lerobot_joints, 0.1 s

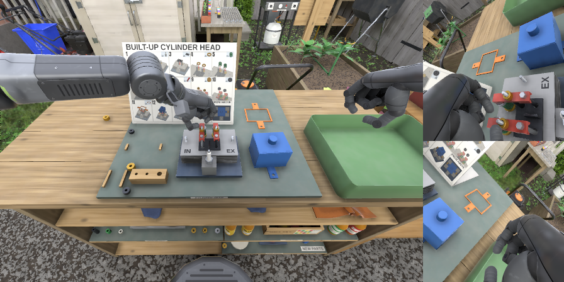R joints 145 80 -115 121 95 -77 27, 369 -327 248, 0 -1 -100, 97 26 0, 9, tips 17 29 107, 18 64 108, 6 44 74, -10 40 66, -21 39 59. L joints 112 35 -108 105 90 -42 19, 465 28 141, 7 -2 -100, -58 81 -6, 9, tips 17 -30 106, 18 -64 108, 6 -43 74, -10 -40 65, -22 -39 59. Torso joints 272. Base. Head 0 45. Camera 71 -3 495, 68 0 -73, 0 -100 0
{"right_j1.pos": 145.3, "right_j2.pos": 80.3, "right_j3.pos": -114.7, "right_j4.pos": 121.2, "right_j5.pos": 95.3, "right_j6.pos": -76.6, "right_j7.pos": 26.8, "right_grip.pos": 10, "right_thumb_x.pos": 17.2, "right_thumb_y.pos": 29.3, "right_thumb_z.pos": 106.7, "right_index_x.pos": 18.0, "right_index_y.pos": 64.1, "right_index_z.pos": 108.2, "right_middle_x.pos": 6.3, "right_middle_y.pos": 43.6, "right_middle_z.pos": 73.9, "right_ring_x.pos": -9.9, "right_ring_y.pos": 40.1, "right_ring_z.pos": 66.0, "right_little_x.pos": -21.4, "right_little_y.pos": 39.4, "right_little_z.pos": 59.1, "left_j1.pos": 112.4, "left_j2.pos": 35.1, "left_j3.pos": -107.7, "left_j4.pos": 105.5, "left_j5.pos": 89.8, "left_j6.pos": -41.5, "left_j7.pos": 18.7, "left_grip.pos": 9, "left_thumb_x.pos": 17.4, "left_thumb_y.pos": -29.7, "left_thumb_z.pos": 106.4, "left_index_x.pos": 17.5, "left_index_y.pos": -64.1, "left_index_z.pos": 108.3, "left_middle_x.pos": 6.5, "left_middle_y.pos": -43.3, "left_middle_z.pos": 74.0, "left_ring_x.pos": -9.7, "left_ring_y.pos": -39.8, "left_ring_z.pos": 65.5, "left_little_x.pos": -21.5, "left_little_y.pos": -39.3, "left_little_z.pos": 59.4, "t1.pos": 272.4, "forward.pos": 0.0, "left.pos": 0.0, "turn_left.pos": 0.0, "pan.pos": 0.0, "tilt.pos": 45.1}

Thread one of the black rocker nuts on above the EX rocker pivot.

{"right_j1.pos": 145.3, "right_j2.pos": 80.2, "right_j3.pos": -114.7, "right_j4.pos": 121.2, "right_j5.pos": 95.3, "right_j6.pos": -76.5, "right_j7.pos": 26.8, "right_grip.pos": 10, "right_thumb_x.pos": 17.1, "right_thumb_y.pos": 29.3, "right_thumb_z.pos": 106.7, "right_index_x.pos": 17.6, "right_index_y.pos": 63.7, "right_index_z.pos": 108.1, "right_middle_x.pos": 6.3, "right_middle_y.pos": 43.5, "right_middle_z.pos": 73.5, "right_ring_x.pos": -9.9, "right_ring_y.pos": 40.0, "right_ring_z.pos": 66.1, "right_little_x.pos": -21.2, "right_little_y.pos": 39.3, "right_little_z.pos": 59.1, "left_j1.pos": 112.9, "left_j2.pos": 35.2, "left_j3.pos": -107.0, "left_j4.pos": 105.1, "left_j5.pos": 91.0, "left_j6.pos": -42.4, "left_j7.pos": 18.0, "left_grip.pos": 10, "left_thumb_x.pos": 17.3, "left_thumb_y.pos": -28.9, "left_thumb_z.pos": 106.4, "left_index_x.pos": 18.0, "left_index_y.pos": -63.6, "left_index_z.pos": 108.2, "left_middle_x.pos": 6.4, "left_middle_y.pos": -43.5, "left_middle_z.pos": 73.3, "left_ring_x.pos": -9.7, "left_ring_y.pos": -40.4, "left_ring_z.pos": 65.9, "left_little_x.pos": -21.0, "left_little_y.pos": -39.0, "left_little_z.pos": 59.4, "t1.pos": 272.4, "forward.pos": -0.2, "left.pos": 0.0, "turn_left.pos": 0.0, "pan.pos": 0.1, "tilt.pos": 45.1}
